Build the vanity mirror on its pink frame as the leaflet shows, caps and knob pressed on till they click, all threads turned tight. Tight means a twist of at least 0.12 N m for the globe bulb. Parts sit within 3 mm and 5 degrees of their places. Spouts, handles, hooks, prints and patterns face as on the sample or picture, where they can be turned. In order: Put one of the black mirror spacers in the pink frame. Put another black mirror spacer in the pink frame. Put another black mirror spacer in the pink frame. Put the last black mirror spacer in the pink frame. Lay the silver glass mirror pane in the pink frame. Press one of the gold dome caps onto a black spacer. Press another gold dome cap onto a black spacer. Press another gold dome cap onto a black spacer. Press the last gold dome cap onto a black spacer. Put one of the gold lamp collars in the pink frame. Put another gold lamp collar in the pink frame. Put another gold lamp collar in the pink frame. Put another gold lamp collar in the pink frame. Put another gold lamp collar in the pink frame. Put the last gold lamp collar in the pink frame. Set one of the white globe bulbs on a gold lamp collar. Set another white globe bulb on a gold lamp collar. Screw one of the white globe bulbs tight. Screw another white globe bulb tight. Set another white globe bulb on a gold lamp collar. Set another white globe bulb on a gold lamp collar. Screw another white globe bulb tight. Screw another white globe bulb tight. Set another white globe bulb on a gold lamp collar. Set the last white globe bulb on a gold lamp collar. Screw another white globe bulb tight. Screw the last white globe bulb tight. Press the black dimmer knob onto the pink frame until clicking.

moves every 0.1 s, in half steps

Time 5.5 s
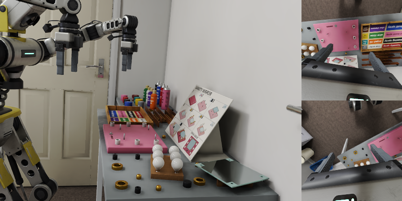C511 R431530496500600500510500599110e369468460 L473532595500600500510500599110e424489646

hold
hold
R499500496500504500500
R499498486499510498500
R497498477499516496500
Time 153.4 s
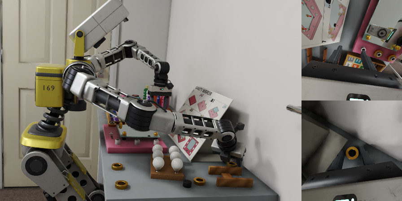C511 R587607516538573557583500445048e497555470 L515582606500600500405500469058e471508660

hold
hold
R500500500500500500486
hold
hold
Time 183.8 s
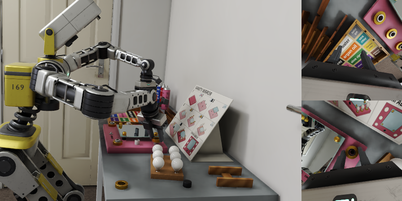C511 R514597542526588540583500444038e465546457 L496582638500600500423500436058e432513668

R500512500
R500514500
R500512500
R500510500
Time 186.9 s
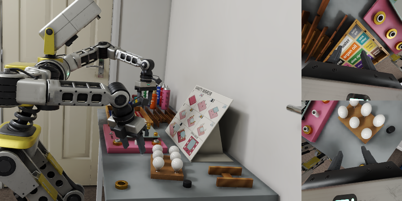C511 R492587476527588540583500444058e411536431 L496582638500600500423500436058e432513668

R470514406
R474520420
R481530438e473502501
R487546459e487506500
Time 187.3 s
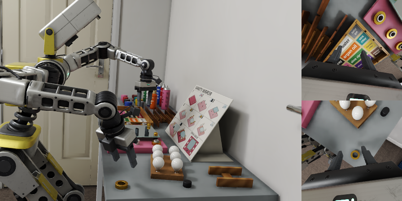C511 R487592460527588540583500444058e402535431 L496582638500600500423500436058e432513668

R493556475e497504500
R497550490
R497538497
R500522500
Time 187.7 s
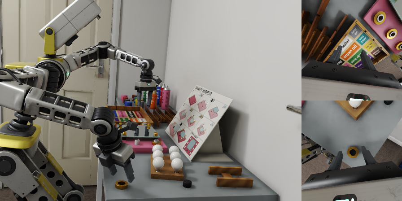C511 R486602458526588540583500444058e402535431 L496582638500600500423500436058e432513668

R500512500
hold
hold
hold
R500508500
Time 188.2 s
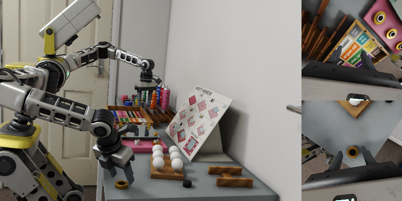C511 R486603458527588540583500444058e402535431 L496582638500600500423500436058e432513668

R502516499
R502518499
R500514500
R500510500
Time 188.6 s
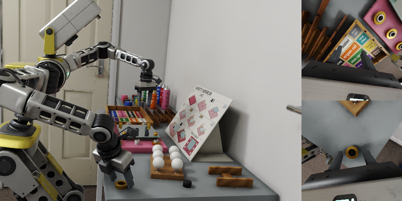C511 R487606458526588540583500445058e404536431 L496582638500600500423500436058e432513668

R500508500
hold
hold
hold
R500500500500500500476
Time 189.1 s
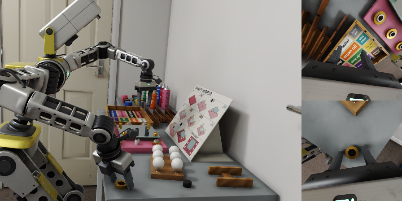C511 R487607458526588540583500444058e404536431 L496582638500600500423500436058e432513668

hold
hold
hold
hold
R500500500500500500493
R500500500500500500504
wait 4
R500482503
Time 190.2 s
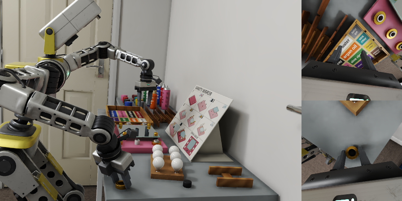C511 R487607458526588540583500444038e404536431 L496582638500600500423500436058e432513668

R500466510
R502466534
R506474562
R508476586
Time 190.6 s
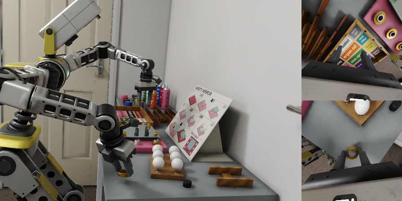C511 R487600467526588540583500444038e404535431 L496582638500600500423500436058e432513668

R509476601e533508499
R509476606e541510500
R510476608e552510501
R508476609
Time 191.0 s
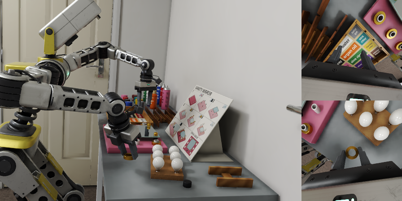C511 R490595490526588540583500445038e412536431 L496582638500600500423500436058e432513668

R508476609
R509476606
R509476606
R510476608
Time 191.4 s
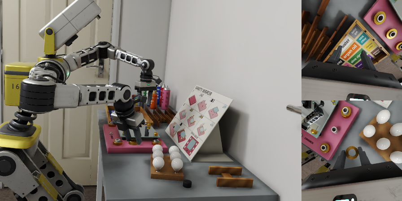C511 R492590513526588540583500445038e430539434 L496582638500600500423500436058e432513668

R509476606
R508478596e593500546
R507484585e579496547
R507502566
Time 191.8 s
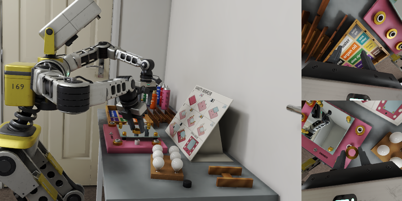C511 R494586534526588540583500445038e450540444 L496581638500600500423500436058e432513668

R503522549
R502530524
R501530507
R500522500
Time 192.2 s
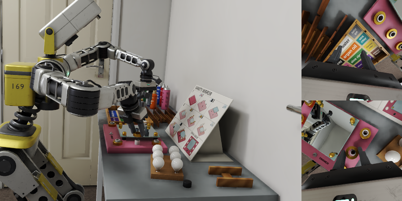C511 R494592538526588540583500444038e456542448 L496582638500600500423500436058e432513668

R500516500
R500508500
R500504500
hold
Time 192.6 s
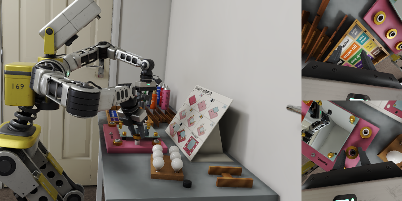C511 R494594538526588540583500444038e456543448 L496582638500600500423500436058e432513668

R500502500
hold
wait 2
R499504498
R500506497
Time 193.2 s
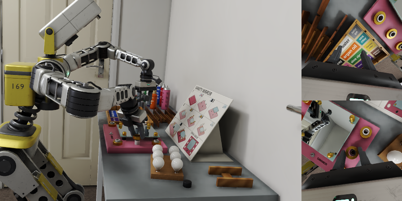C511 R494594538526588540583500444038e456543448 L496582638500600500423500436058e432513668

R500510497
R500512500
R500510500
R500508500
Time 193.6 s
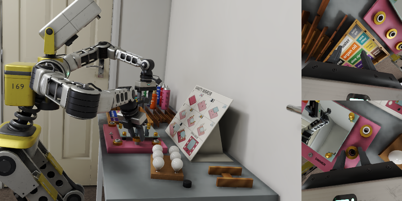C511 R494596538526588540583500444038e456544448 L496582638500600500423500436058e432513668

hold
hold
hold
R500506500
R500512500
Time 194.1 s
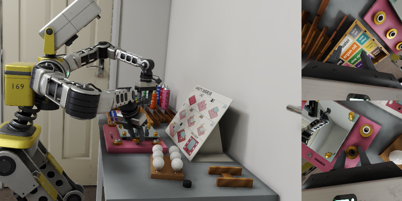C511 R494597538526588540583500444038e456544448 L496582638500600500423500436058e432513668

R500514500
R500512500
R500510500
R500506500
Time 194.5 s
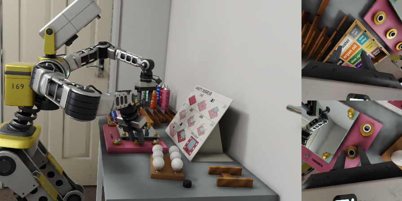C511 R494600538526588540583500444038e456545448 L496582638500600500423500436058e432513668

R500504500
hold
hold
R500502500500500500510
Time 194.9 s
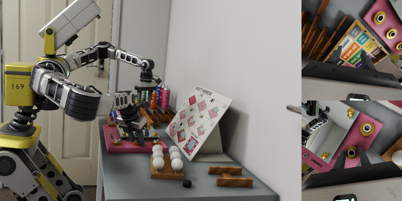C511 R494600538526588540583500444038e456546448 L496582638500600500423500436058e432513668

hold
R500500500
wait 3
R500480500498500501510
R500460497497500503500
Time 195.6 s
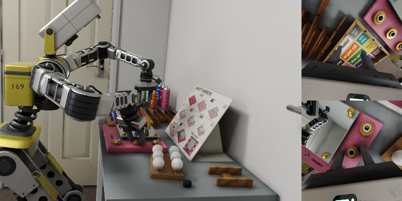C511 R494599538526588540583500444058e456545448 L496582638500600500423500436058e432513668

R504444489493500503500
R508440475489500506500
R516452456486500508500
R524470437485500510500
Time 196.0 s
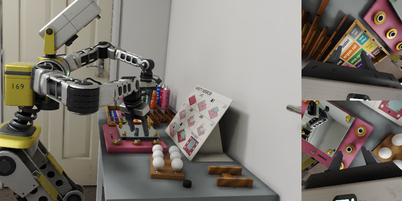C511 R496587532522592533583500444058e456541448 L496582638500600500423500436058e432513668

R532482418485500510500
R536488404483500511500
R538490397482500512500e480486485 Le500500500
R538492397482500512500
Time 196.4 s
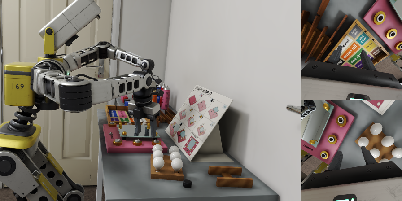C511 R502584516515596523583500444058e451538444 L496582638500600500423500436058e432513668

R536492399482500512500
R536492399482500512500
R534492406482500509500
R529496418483500508500
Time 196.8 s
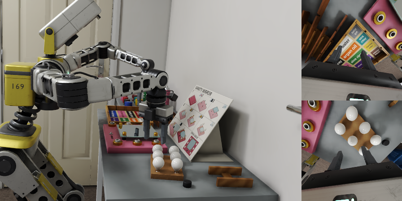C511 R511582491505599509583501445058e450537443 L496582638500600500423500436058e432513668

R522512438486500508500
R517528458488500507500
R510536477491500505500
R502532493
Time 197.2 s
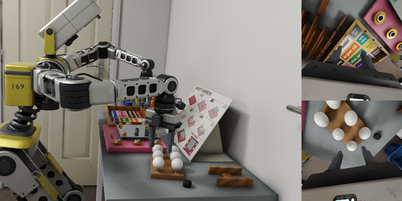C511 R514586481500600501583501445058e452538445 L496582638500600500423500436058e432513668

R500522500
R500512500
hold
hold
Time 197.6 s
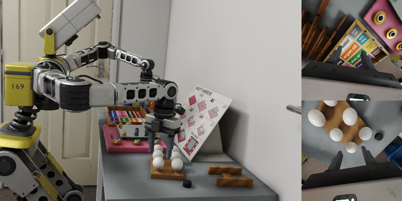C511 R514590481500600500583500445058e452539445 L496582638500600500423500436058e432513668

hold
R500508503
R498516501
R498520501
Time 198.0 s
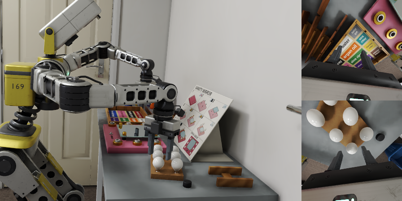C511 R514592481500600500583500445058e452539445 L496582638500600500423500436058e432513668

R500520500
R500522500
R500522500
R500522500
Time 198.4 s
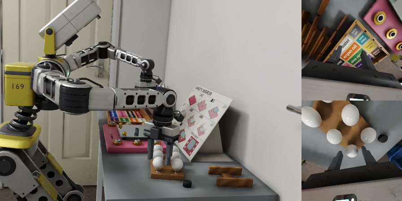C511 R514597481500600500583500445058e452540445 L496582638500600500423500436058e432513668

R500520500
R500516500
R500510500
hold
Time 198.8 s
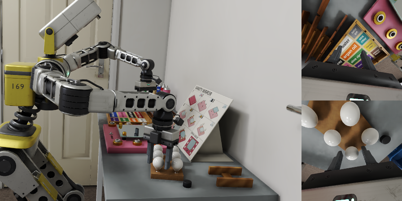C511 R514600481500600500583500445058e452541445 L496582638500600500423500436058e432513668

hold
hold
R500500500500500500477
hold
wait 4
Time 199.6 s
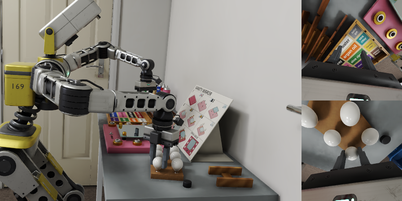C511 R514600481500600500583500445036e452541445 L496582638500600500423500436058e432513668

R500500500500500500497
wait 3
R500478500 L484500505500494500500
R500454500e500480497 L462500510500488500500
R498424501500498500500 L437500520500482500500
